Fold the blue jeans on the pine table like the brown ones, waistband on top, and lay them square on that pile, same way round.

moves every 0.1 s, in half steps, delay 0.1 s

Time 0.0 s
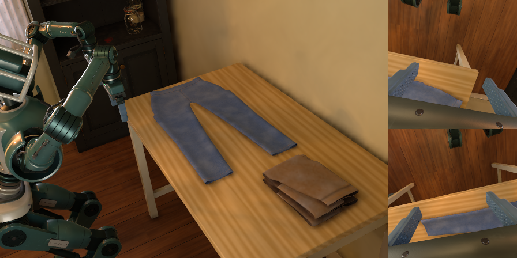C536 R413694546500600500457500590110e392655476 L373707637499600500456500590110e311664675

hold
B504499500
B514495500
B527490500
B539486500
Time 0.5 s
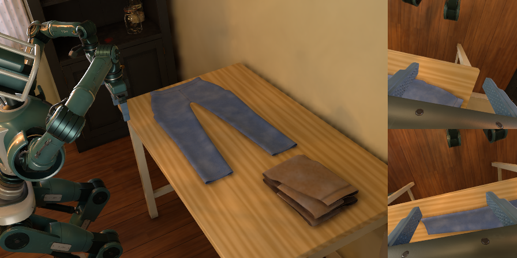C536 R418693547501600500457500590110e398655476 L379707638500600500456500590110e317664675

B548483499
B554481499
B557480500
B556481500
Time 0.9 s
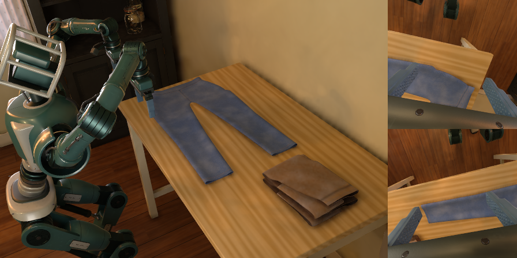C536 R443694549500600500457500590110e422655479 L404707640500600500457500590110e341664678

B551482499
B543485499
B533489500
B520493500
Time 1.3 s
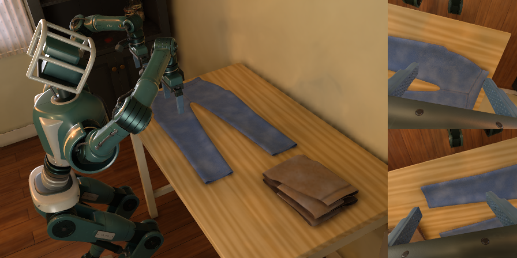C536 R464694552500600500457500590110e443655481 L425707643499600500457500590110e362664680

hold
hold
hold
hold
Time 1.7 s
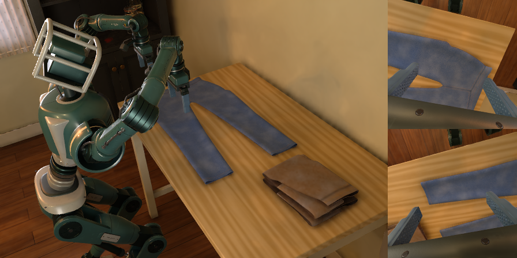C536 R465693552500600500457500590110e444655481 L426707643500600500457500590110e363664680

hold
hold
R503500497
R517504483501502497500
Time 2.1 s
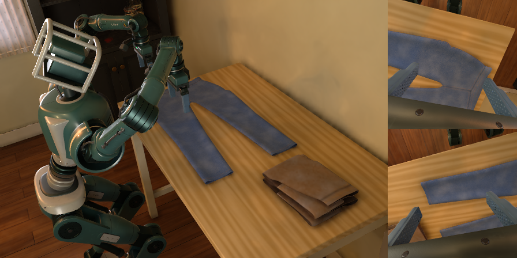C536 R465694551500600500457500590110e444655481 L426707643500600500457500590110e363664680

R536508465503504497500
R548510451503506497500
R557512443502506495500e511542463
R564514439502506495500
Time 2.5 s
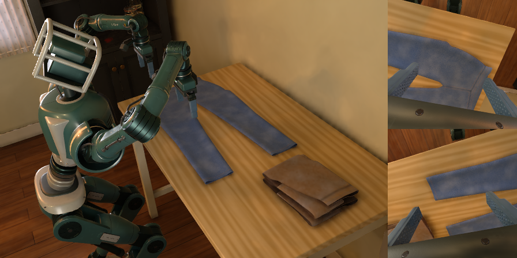C536 R473695543503600502460499592110e445660476 L426707643500600500457500590110e363664680

R570514432504508494500
R573514429503508492500
R576514425503508492500
R578516425503508492500e495532472
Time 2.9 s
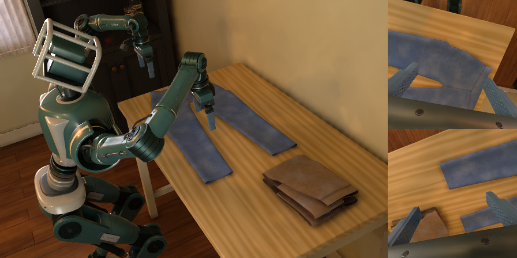C536 R489698528508600505465498594110e446670468 L426707643500600500457500590110e363664680

R578516425503508492500e495526476
R574514426503508492500e497524482
R571514429503508492500
R567514435503508492500
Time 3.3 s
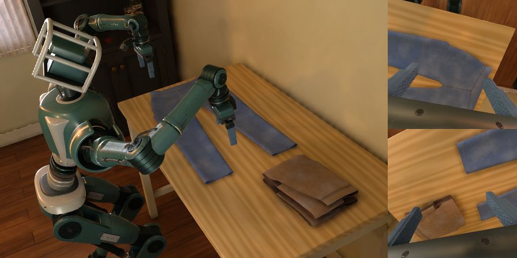C536 R507702510514599508471496596110e446678462 L426707643500600500457500590110e363664680

R563512441502508493500e509522496
R553508449502506495500
R542508460502504495500
R524504478
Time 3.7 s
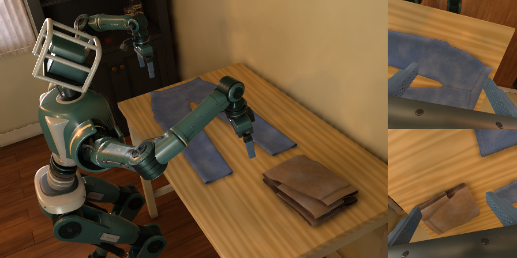C536 R518704498518598509476495597110e448681461 L426707643500600500457500590110e363664680

R508500493
hold
hold
hold
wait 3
